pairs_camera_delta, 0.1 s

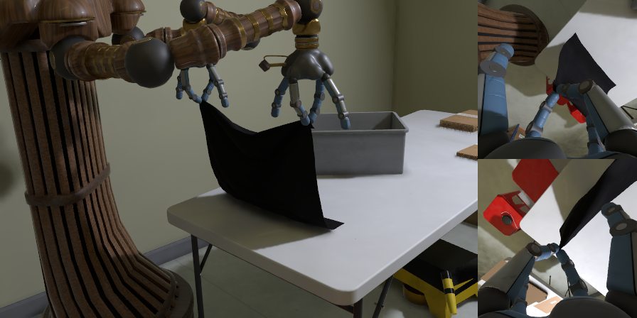R 182 -108 1297, 6 95 32, 72 -26 65, 0, tips 0 -9 179, 115 0 177, 0 10 179, -115 0 177. L -123 -195 1598, 6 95 32, 72 -26 64, 1, tips 0 11 174, 115 0 177, 0 -9 173, -116 0 177. Camera 1424, -5 -95 -32

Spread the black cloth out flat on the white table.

R: position x=-33 y=-14 z=-45 rotation rx=+0.0 ry=+0.2 rz=+0.4 thumb thumb_x=+0 thumb_y=+17 thumb_z=-10 index index_x=+0 index_y=+0 index_z=+0 middle middle_x=+0 middle_y=-24 middle_z=-15 ring ring_x=+0 ring_y=+0 ring_z=+0 | L: position x=-30 y=-11 z=-40 rotation rx=-0.2 ry=+0.0 rz=+0.2 grip=-1 thumb thumb_x=+0 thumb_y=-7 thumb_z=-4 index index_x=+1 index_y=+0 index_z=+0 middle middle_x=+0 middle_y=+11 middle_z=-7 ring ring_x=+0 ring_y=+0 ring_z=+0
